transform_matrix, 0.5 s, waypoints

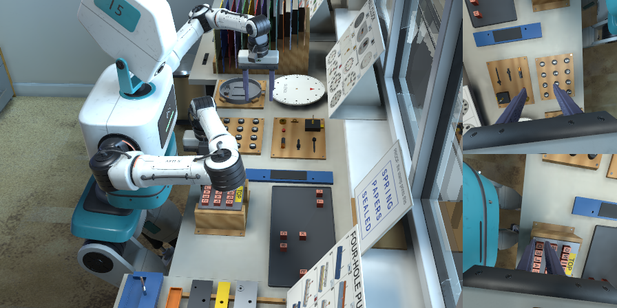R 251 -8 854, 0 0 -100, 100 1 0, 25. L 380 319 946, 0 0 -100, -100 -2 0, 70. Base. Camera 518 -1254 1958, -12 77 -62, 99 12 -5
right matrix: -0.011 1.000 -0.003 0.251 1.000 0.011 -0.005 -0.008 -0.005 -0.003 -1.000 0.854; gripper: 0.025
left matrix: 0.015 -1.000 -0.003 0.380 -1.000 -0.015 -0.003 0.319 0.003 0.003 -1.000 0.946; gripper: 0.070
base: 0.000 0.000 0.000

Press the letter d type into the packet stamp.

right matrix: -0.007 1.000 0.001 0.263 1.000 0.007 0.004 -0.047 0.004 0.001 -1.000 0.892; gripper: 0.067
left matrix: 0.015 -1.000 -0.009 0.379 -1.000 -0.014 -0.002 0.319 0.002 0.009 -1.000 0.946
base: -0.001 0.000 0.000
